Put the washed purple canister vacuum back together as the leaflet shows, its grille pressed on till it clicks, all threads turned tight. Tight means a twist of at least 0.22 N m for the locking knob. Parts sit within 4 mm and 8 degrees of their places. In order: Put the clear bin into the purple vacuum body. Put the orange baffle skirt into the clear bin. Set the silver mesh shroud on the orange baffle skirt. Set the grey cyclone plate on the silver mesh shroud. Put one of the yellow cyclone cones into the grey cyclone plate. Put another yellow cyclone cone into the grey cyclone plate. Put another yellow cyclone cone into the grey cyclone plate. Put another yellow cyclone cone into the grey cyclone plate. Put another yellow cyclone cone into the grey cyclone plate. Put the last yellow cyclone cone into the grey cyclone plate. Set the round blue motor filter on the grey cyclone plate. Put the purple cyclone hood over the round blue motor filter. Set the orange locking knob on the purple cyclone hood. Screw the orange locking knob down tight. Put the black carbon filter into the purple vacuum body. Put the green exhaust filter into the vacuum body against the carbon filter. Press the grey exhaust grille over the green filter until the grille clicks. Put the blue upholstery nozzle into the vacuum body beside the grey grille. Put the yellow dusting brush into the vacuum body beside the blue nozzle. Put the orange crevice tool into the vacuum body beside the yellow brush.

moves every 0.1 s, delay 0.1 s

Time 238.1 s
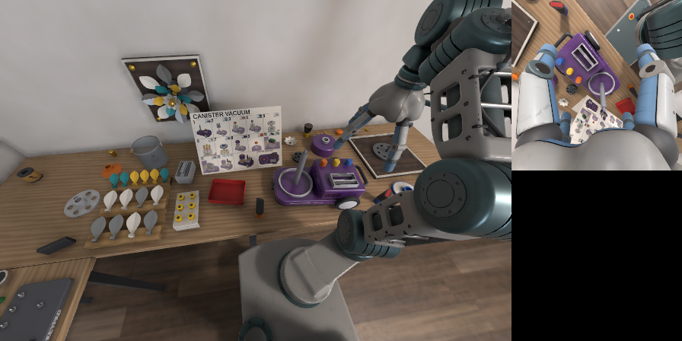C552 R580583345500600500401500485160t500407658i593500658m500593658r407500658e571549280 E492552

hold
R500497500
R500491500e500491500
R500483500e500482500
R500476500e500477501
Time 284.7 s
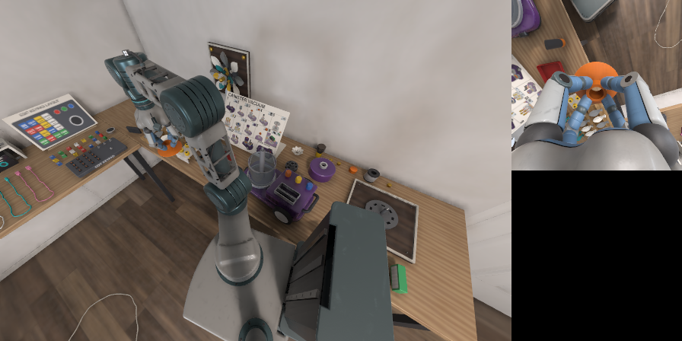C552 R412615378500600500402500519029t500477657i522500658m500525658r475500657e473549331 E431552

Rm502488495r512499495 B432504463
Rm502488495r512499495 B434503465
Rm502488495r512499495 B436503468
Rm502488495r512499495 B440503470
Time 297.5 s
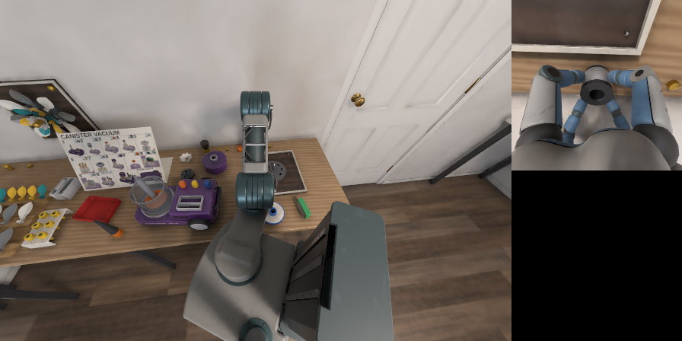C552 R497683450497598520419486557057t500462657i537500658m500538657r462500658e499577378 E431552

Rt500505500i499500500m500495500r501500500
Rt500504499i493500498m500493498r507500498
Rt500508497i485500495m500486495r514500495
Rt500512495i479500492m500480492r520500492
R499496499i480500492m500481493r519500493
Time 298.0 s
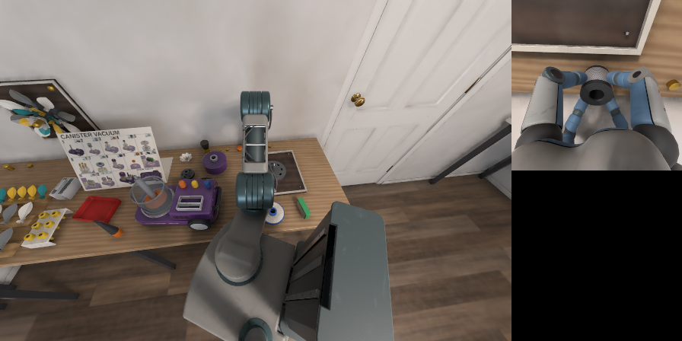C552 R497683450497598520419486557052t500465657i535500658m500536657r464500657e499577378 E431552

R497489497t500511496m500482493
R490481491
R480474481
R471467474
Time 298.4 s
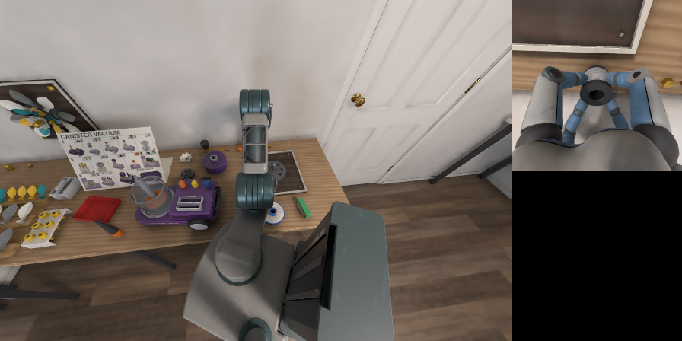C552 R494678447497598521419486557051t500465657i535500658m500535657r464500657e497571373 E431552

R466463468
R463461465
R462461464
R462461464e489477461
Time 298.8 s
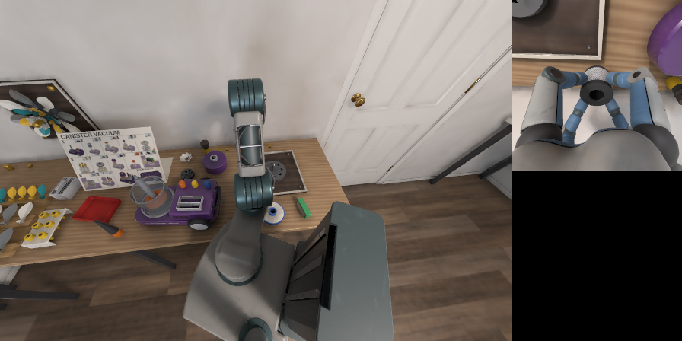C552 R480662434497598521419485557051t500465657i535500658m500535657r464500657e490558358 E431552

R462462464e491481461
R462462464e492484462
R460462464
R460463464
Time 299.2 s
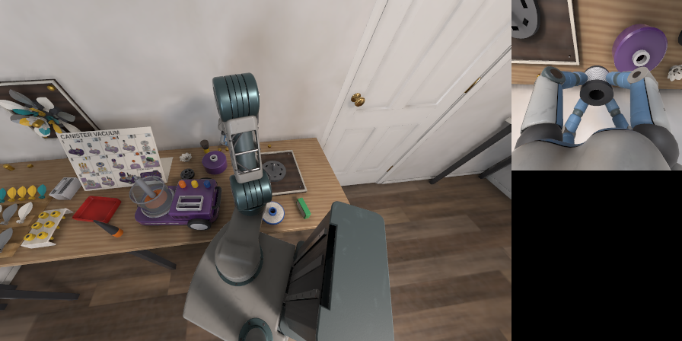C552 R464646419497598521419485557051t500465657i535500658m500535657r464500657e487551342 E431552

R461464463
R460465462
R459465462
R459467462
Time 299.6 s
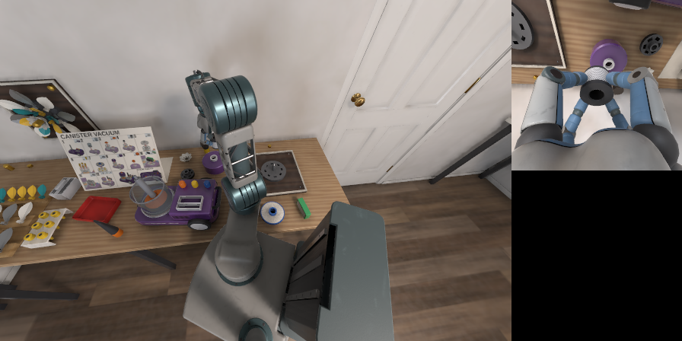C552 R448631403497598521419485557051t500465657i535500658m500535657r464500657e485548329 E431552

R458470461
R456473459
R455477458
R454481458e484500496
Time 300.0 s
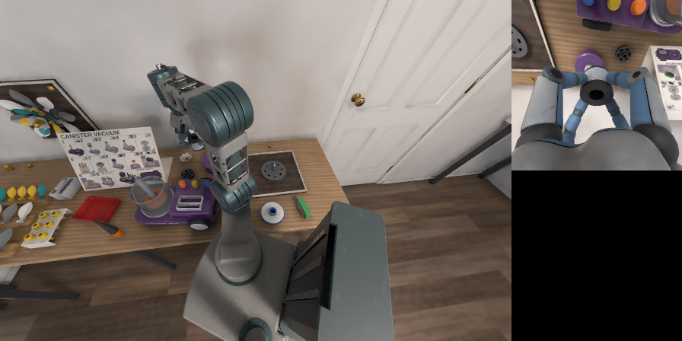C552 R430619386497598521419485557051t500465657i535500658m500535657r464500657e481548322 E431552

R453485457e480500499
R453488457
R453491456
R453494456
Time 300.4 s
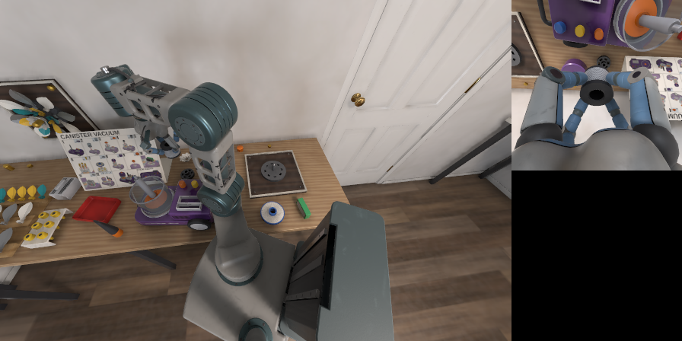C552 R411613368497598521419486557051t500465657i535500658m500535657r464500657e471548321 E431552

R454495457
R458496460
R465498466
R475501477
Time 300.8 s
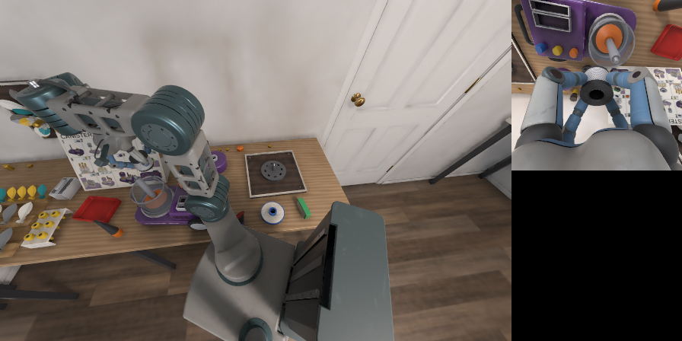C552 R393611351497598520419486557051t500465657i535500658m500535657r464500657e457548317 E431552

R486506488500500500500
R494508495
R499505499
R500501500
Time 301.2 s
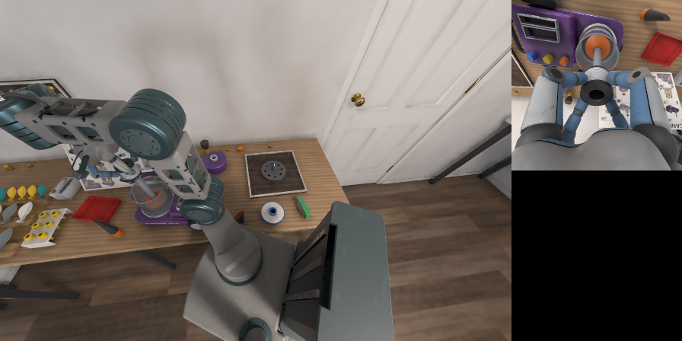C552 R387613346498598521419486557051t500465657i535500658m500535657r464500657e454548316 E431552

R501500500
hold
hold
hold
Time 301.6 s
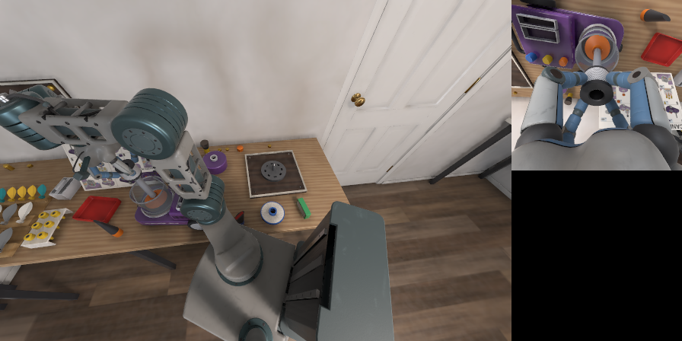C552 R387613346498598521419486557051t500465657i535500658m500535657r464500657e454548316 E431552

R500506500
R500512501
R500515500
R500517500
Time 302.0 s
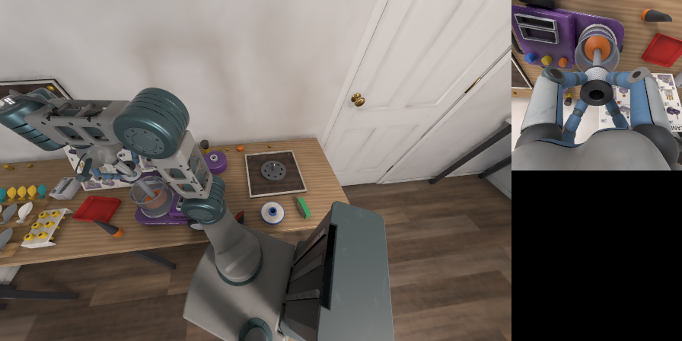C552 R387617346498598521419486557051t500465657i535500658m500535657r464500657e456548317 E431552

R500520500
R500523501
R500528500
R500532499
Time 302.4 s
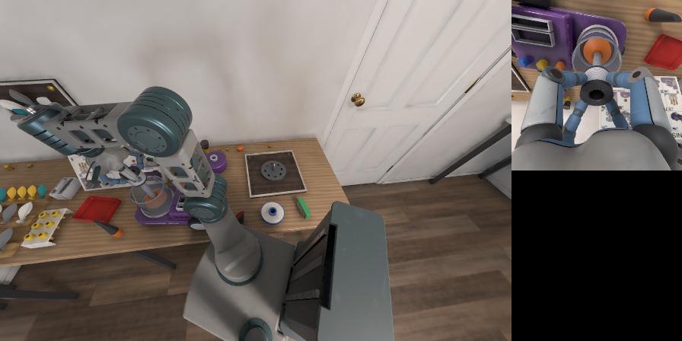C552 R387626346498598521419486557051t500465657i535500658m500535657r464500657e456548318 E431552

R500534500
R500534500e493502507
R500532499
R501529499
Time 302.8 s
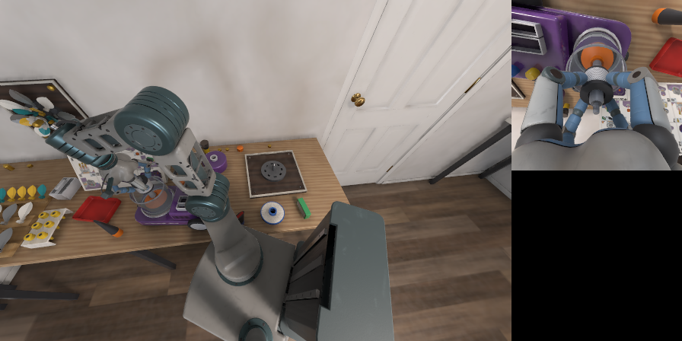C552 R387641346498598521419486557051t500465657i534500658m500535657r464500657e452549321 E431552

R500521499
R500513500
R501506500
hold
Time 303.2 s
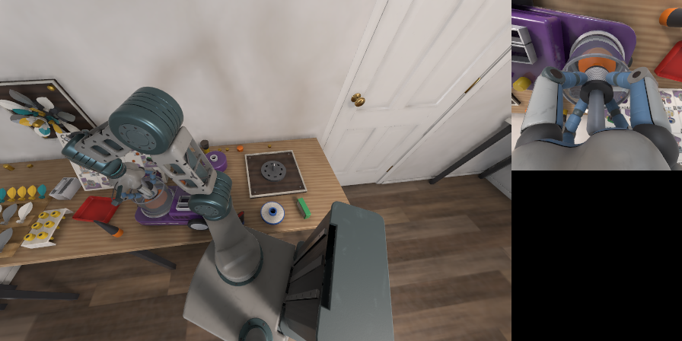C552 R387649346498598521419486557051t500465657i534500658m500536657r464500657e450550321 E431552

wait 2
R500500499t500505498i490500496m500491497r509500497
Rt500499500i499500500m500499500r499500500
Rt500498500i502500500m500502500r498500500
R500498500t500496500i504500500m500504500r496500500
R500493500t500492500i510500500m500508500r492500500
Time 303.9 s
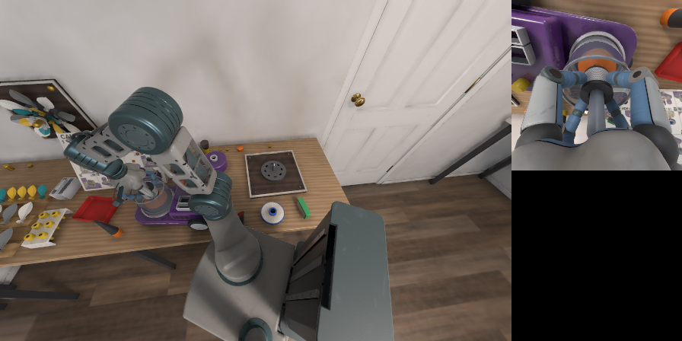C552 R387649346498598520419486557055t500463657i536500658m500538658r462500657e450550321 E431552

R500486500t500492500m500508500r492500500
R500476500i506500500m500505500r496500500
R500467500
R500458500
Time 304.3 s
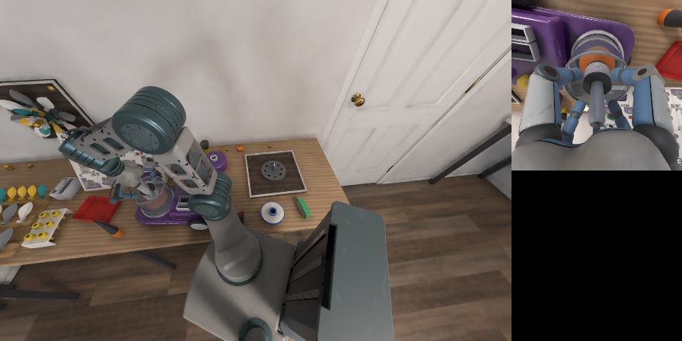C552 R387642346497598520419486557071t500455657i545500658m500545658r455500657e454549320 E431552

R500454500
R500457500
R499464500
R499474500
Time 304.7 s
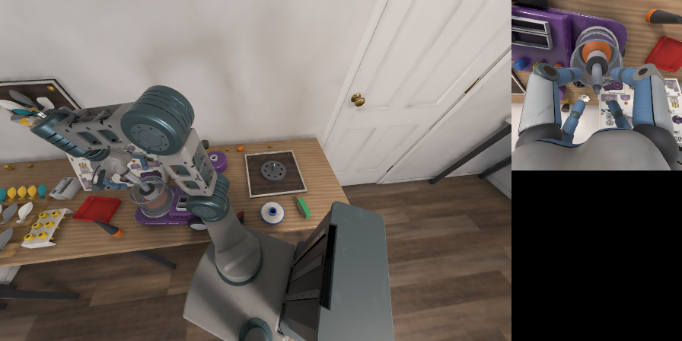C552 R387624346497598520419486557071t500455657i545500658m500545658r455500657e457548318 E431552

R500484500
R500493500
hold
R500500500
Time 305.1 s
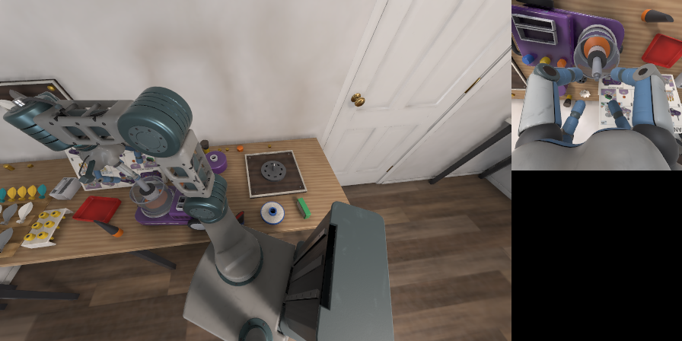C552 R387617346497598520419486557071t500455657i545500658m500545658r455500657e456548318 E431552

hold
hold
B493500500
B481500500
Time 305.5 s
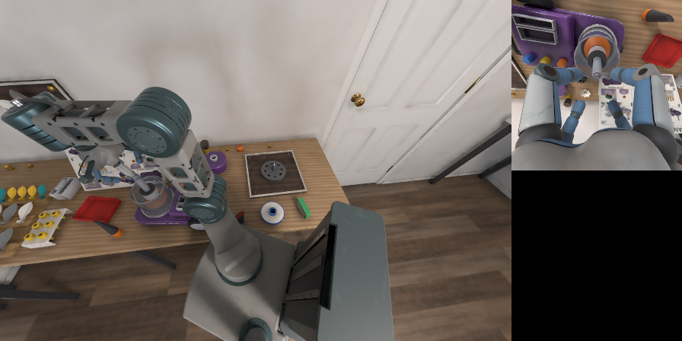C552 R387617346498598520419486557071t500455657i545500658m500545658r455500657e457548317 E431552

B468500500
B457500501
B448500501
B442500501
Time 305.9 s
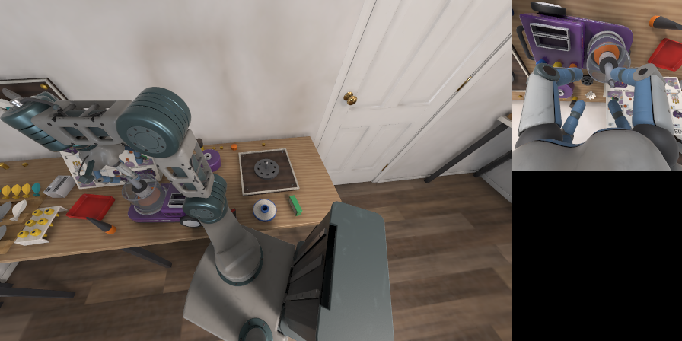C552 R387618346498598520419486557071t500455657i545500658m500545658r455500657e459548316 E431552

B438500501
B438500501
B441500500
B448500500
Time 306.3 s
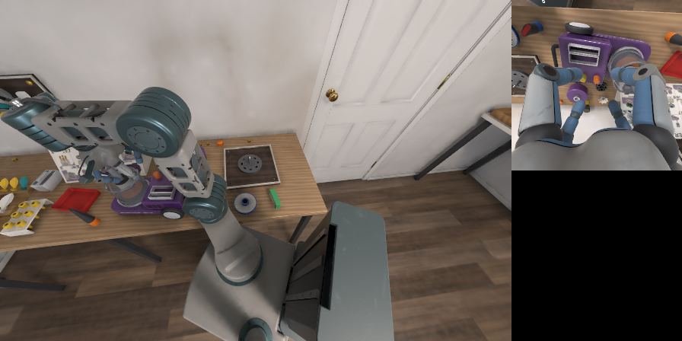C552 R387617346497598521419486557071t500455657i545500658m500545658r455500657e458548317 E431552

B456500500
B467500500
B479500500
hold
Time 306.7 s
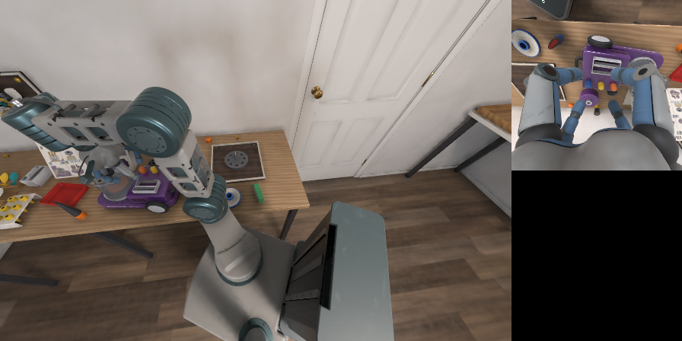C552 R387617346497598521419486557071t500455657i545500658m500545658r455500657e456548317 E431552

B504500504
B513500510
B520500518
B527500525
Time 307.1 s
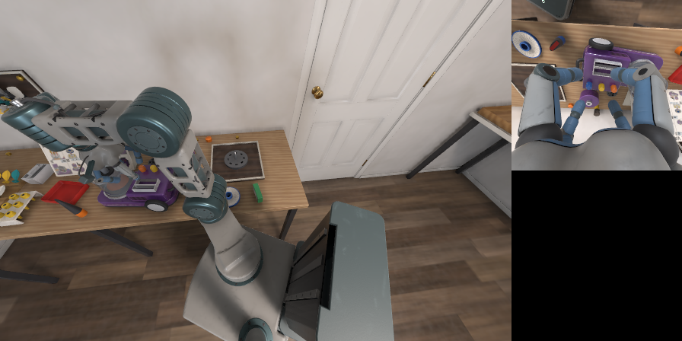C552 R387617346497598521419486557071t500455657i545500658m500545658r455500657e454548318 E431552

B535501531
R498501500 B542501538
B548502544
R499500499 B553502549
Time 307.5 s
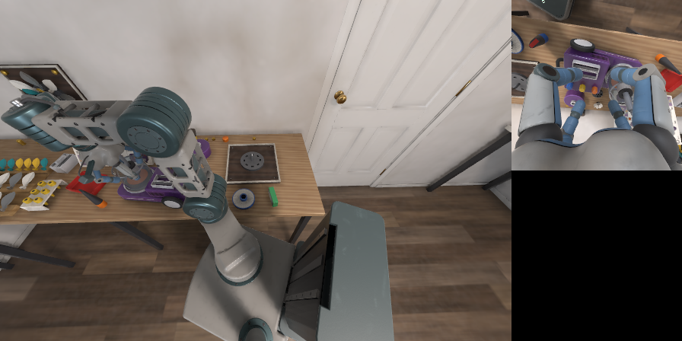C552 R387618346497598520419486557071t500455657i545500658m500545658r455500657e452548318 E431552

B558503553
B562503556
B566503560
B568504562
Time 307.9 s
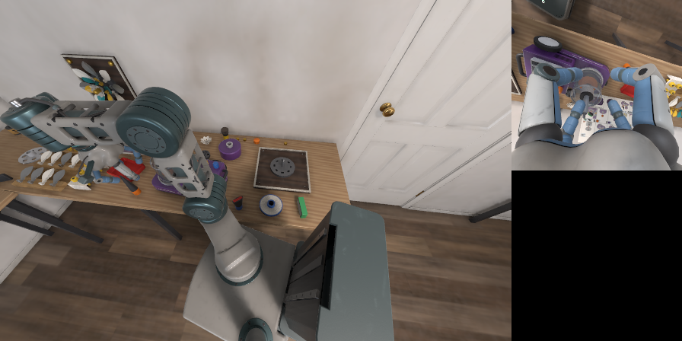C552 R387617345497598520419486557071t500455657i545500658m500545658r455500657e451548318 E431552

B570504565
B570504565
B570504563
B569504564
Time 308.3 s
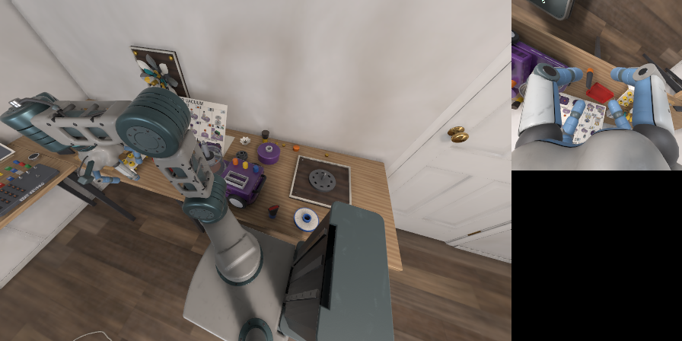C552 R387618345498598520419486557071t500455657i545500658m500545658r455500657e451548317 E431552

B568504561
B565504559
B561504555
B556503551
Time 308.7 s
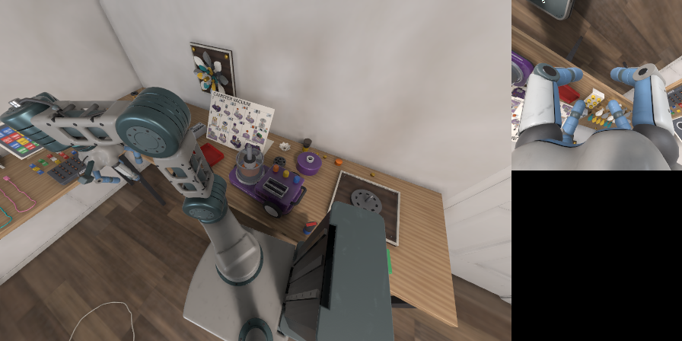C552 R387618345498598520419486557071t500455657i545500658m500545658r455500657e452548317 E431552

B551503545
B546502540
B540502535
B532502529
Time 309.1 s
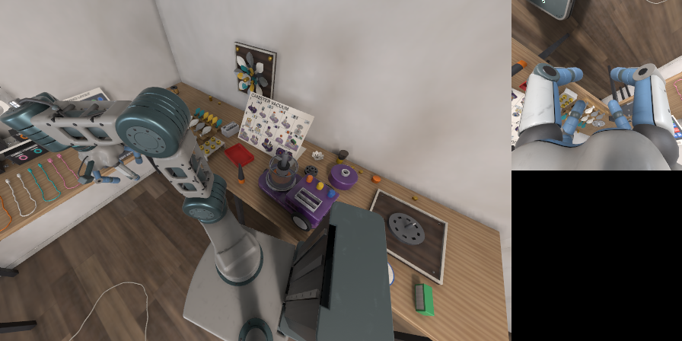C552 R387618345498598521419486557071t500455657i545500658m500545658r455500657e453548317 E431552

B525501522
R502499500 B517501513
B509501507
B504501503
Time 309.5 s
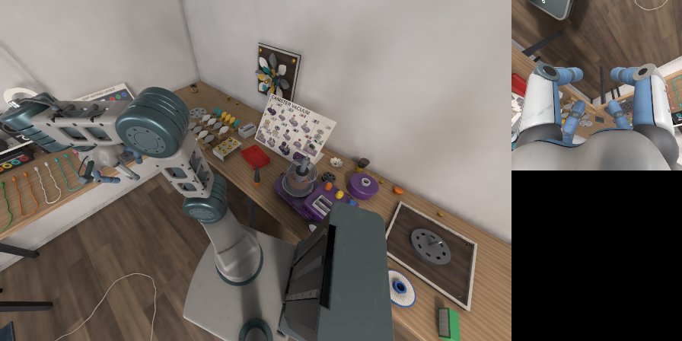C552 R387618346498598521419486557071t500455657i545500658m500545658r455500657e456548317 E431552

R501499500 B506501497
B513501490
B522500480
R499501501 B529500470
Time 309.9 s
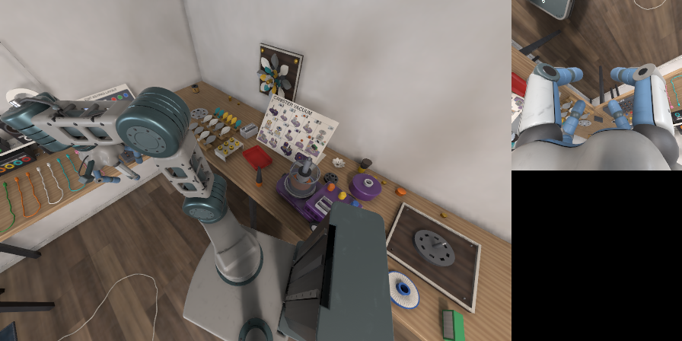C552 R387617346497598521419486557071t500455657i545500658m500545658r455500657e454548319 E431552

B536499462
R500500501 B542499456
B549498449
R500500501 B554497445
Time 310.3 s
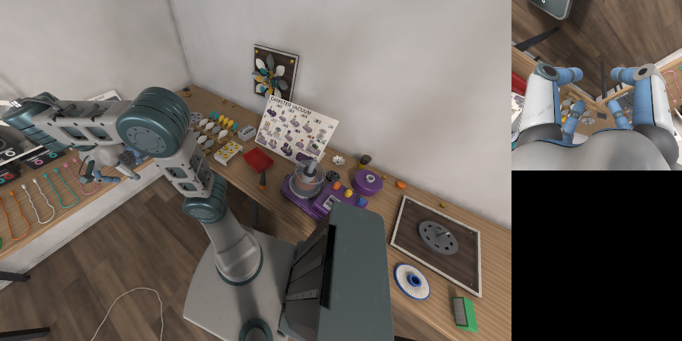C552 R387617346497598521419486557071t500455657i545500658m500545658r455500657e454548320 E431552

B559496440
B563496439
B566495437
B569495436
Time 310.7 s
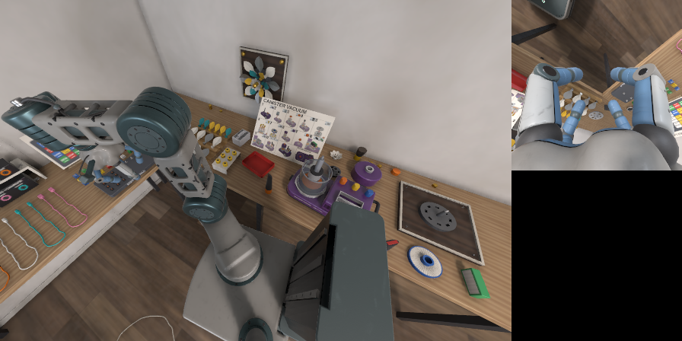C552 R387617346497598521419486557071t500455657i545500658m500545658r455500657e453548320 E431552

B571495435
B571495436
B571494435
R501500501 B570494437
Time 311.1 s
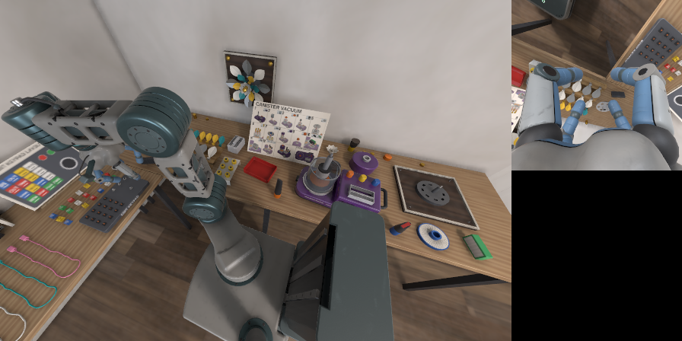C552 R387617346498598521419486557071t500455657i545500658m500545658r455500657e453548320 E431552

B569495441
B566496445
B562496447
B558496449
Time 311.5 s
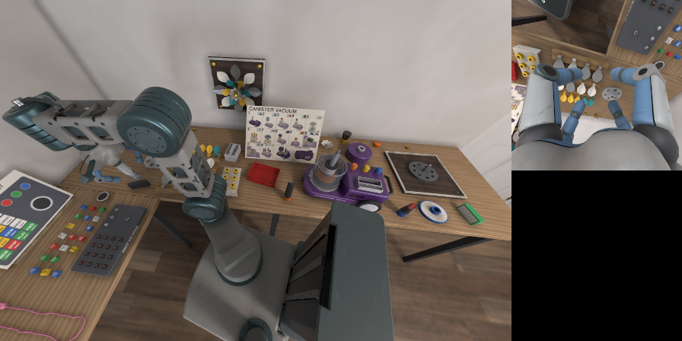C552 R387618346498598521419486557071t500455657i545500658m500545658r455500657e454548320 E431552

B553496454
B548497460
B542497466
B535498471
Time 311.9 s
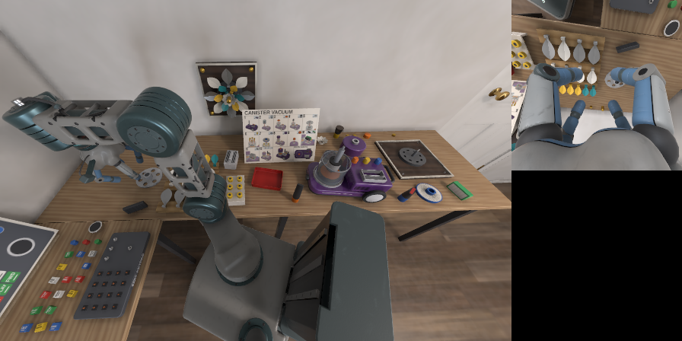C552 R387618346498598520419486557071t500455657i545500658m500545658r455500657e455548319 E431552

R500500499 B528498478
B520499485
R500499498 B513499492
hold
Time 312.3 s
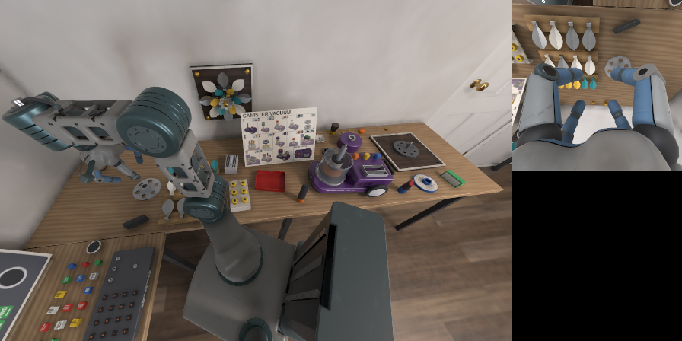C552 R387618346498598520419486557071t500455657i545500658m500545658r455500657e456548318 E431552

hold
hold
hold
hold
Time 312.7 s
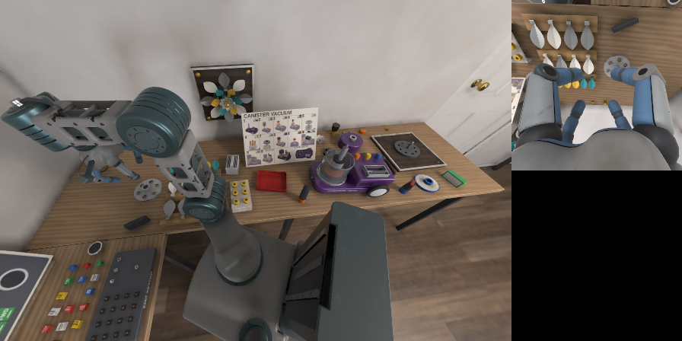C552 R387617346498598521419486557071t500455657i545500658m500545658r455500657e456548318 E431552

hold
hold
hold
hold
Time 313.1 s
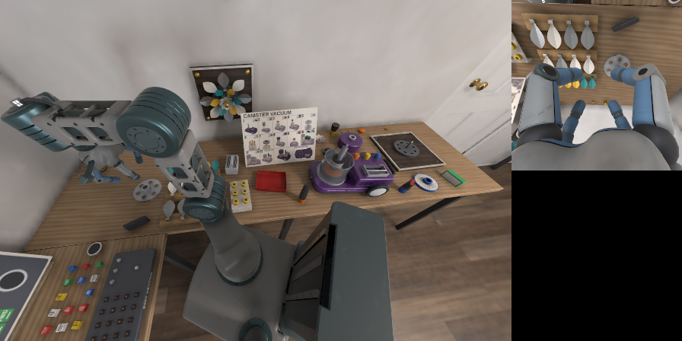C552 R387617346498598521419486557071t500455657i545500658m500545658r455500657e456548317 E431552

hold
R497503503t500510501i494500500m500495500r510500500 B500500500
R492509506
R486519512499500500500t500505500i494500500m500495500r505500500
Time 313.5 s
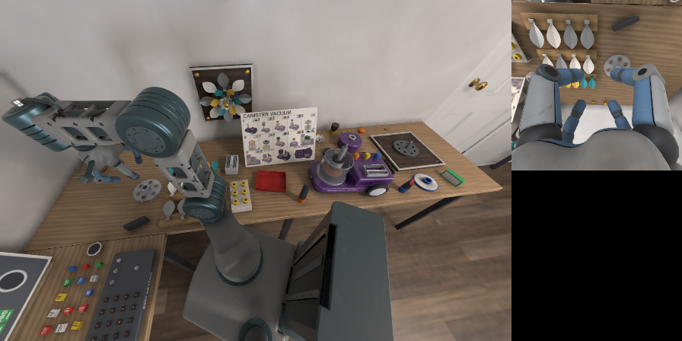C552 R386619347498598521419486557061t500462658i541500658m500542658r461500657e454548318 E431552

R481528517498500500500t500503500i494500500m500495500r504500500
R476537521494500500500m500495500r502500500
R473543524491500500500t500502499i498500499m500498499
R472546526489500500500t500506498i492500498m500492498r508500498
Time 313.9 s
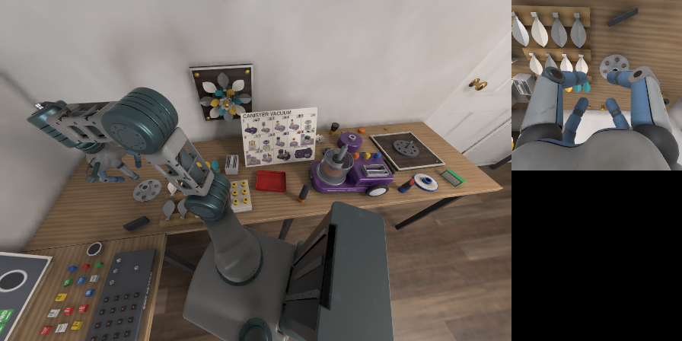C552 R376634355499599513419492558053t500465658i536500658m500537657r465500657e443552324 E431552

R472547526489500500500t500500499i499500500m500498500r501500500
R473548524491500500500t500499501r499500501
R474549523494500500500r497500501
R474549522
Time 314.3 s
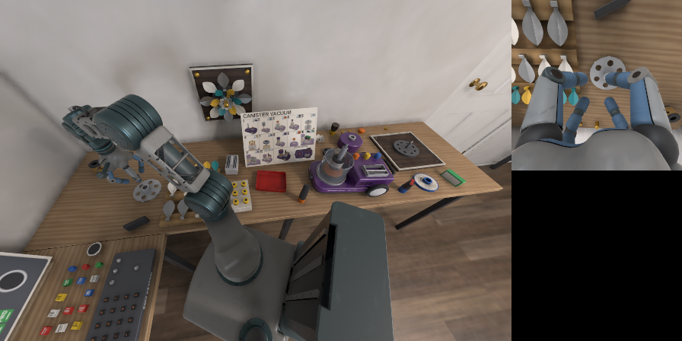C552 R365654364501600500419501559050t500465657i534500657m500535657r466500657e426563336 E431552

R476547520r499500500
R479541517
R484534514
R490526508
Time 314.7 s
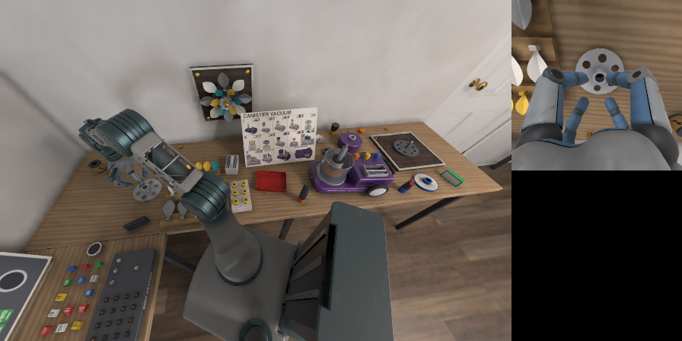C552 R356671372501600499419501559051t500465658i535500657m500535657r465500658e414576342 E431552

R496518503
R499509501
R500504501
hold
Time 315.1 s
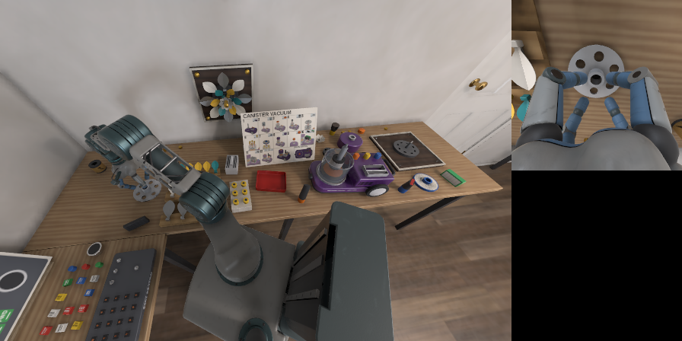C552 R355676373500600500419500559051t500465658i535500657m500535657r465500658e412579343 E431552

hold
hold
R500507499
R501515499
R501523499
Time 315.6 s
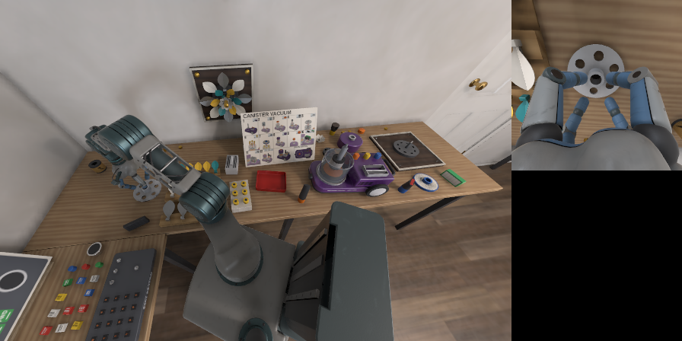C552 R355678373500600500419500559051t500465658i535500657m500535657r465500658e411580343 E431552

R502526499
R501522499
R501515499
R500507500
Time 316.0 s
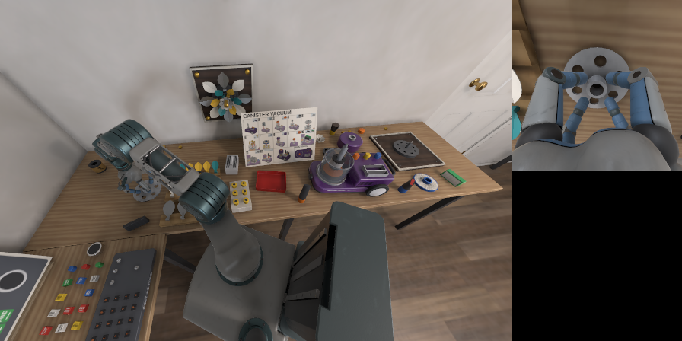C552 R356688372500600500419500559051t500465658i535500657m500535657r465500658e409584344 E431552

hold
hold
hold
Rt500506500i495500500m500495500r505500500
hold
